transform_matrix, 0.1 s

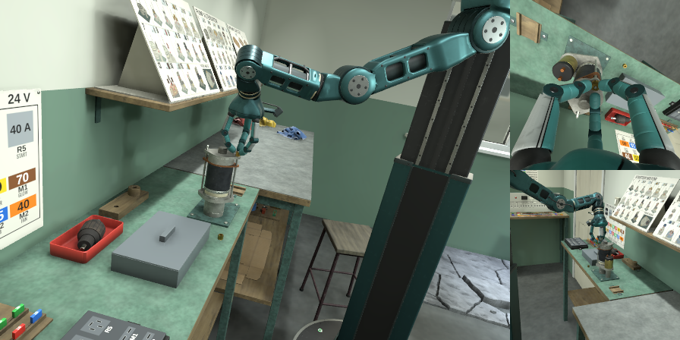R 383 -450 220, 2 -3 -100, 94 34 1, 14, tips 0 -15 151, 13 8 151, -13 8 151. Base. Camera 1142 63 462, -82 -48 -31, -55 82 18
matrix: -0.344 0.939 0.019 0.383 0.938 0.345 -0.031 -0.450 -0.036 0.007 -0.999 0.220; gripper: 0.014; thumb: 0.000 -0.015 0.151; index: 0.013 0.008 0.151; middle: -0.013 0.008 0.151
base: 0.000 0.000 0.000

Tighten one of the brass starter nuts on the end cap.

matrix: -0.728 0.686 0.018 0.383 0.685 0.728 -0.027 -0.448 -0.031 -0.007 -0.999 0.219; gripper: 0.023; thumb: 0.000 -0.020 0.151; index: 0.017 0.010 0.151; middle: -0.017 0.009 0.152
